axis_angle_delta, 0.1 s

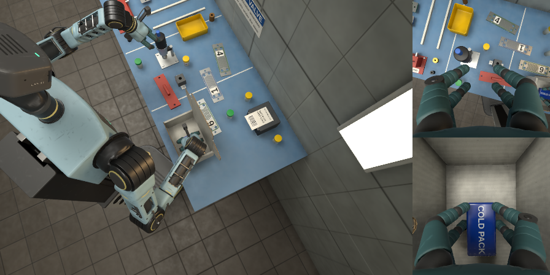R 310 -187 27, 17 38 -91, 91 -42 0, 35, tips 19 -26 130, 19 25 130, -19 33 131, -19 -33 131. L 493 152 301, 42 -7 -90, -17 -98 0, 40, tips 19 28 131, 19 -28 131, -19 -28 131, -19 28 131. Base. Camera 117 -453 1180, 21 17 -96, 64 -77 0

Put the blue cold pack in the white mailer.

right position: -0.1 0.1 -0.1; gripper: 3.3; index: 0.0 0.0 0.0; middle: 0.0 -0.1 0.0; ring: 0.0 0.1 0.0
left position: 0.0 0.0 0.0; gripper: 4.0; thumb: 0.0 0.1 0.1; index: 0.0 0.0 0.1; middle: 0.0 0.0 0.1; ring: 0.0 0.0 0.1
base: 0.0 0.0 0.0
